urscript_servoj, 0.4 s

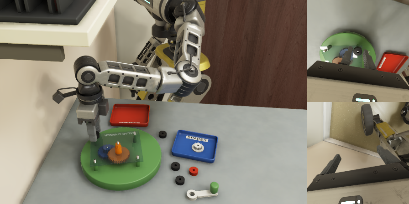R joints -42 9 -1 83 9 -41 0, 42 -271 459, 0 0 -100, 0 100 0, 110. L joints 57 55 -38 78 -114 108 157, 486 425 917, 0 0 -100, -55 -84 0, 33. Torso joints 378. Base. Camera 660 1136 1532, -37 -73 -58, -89 45 0
servoj([-0.7279, 0.1611, -0.0246, 1.4402, 0.1618, -0.7103, 0.0036]) # right
rq_move(0) # right
servoj([0.9901, 0.9530, -0.6612, 1.3578, -1.9962, 1.8839, 2.7449]) # left
rq_move(178) # left
set_torso([0.378])
set_base([0.000, 0.000, 0.0000])

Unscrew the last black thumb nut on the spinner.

servoj([1.0286, 0.9786, -0.7367, 1.3573, -1.9493, 1.8518, 2.0579]) # left
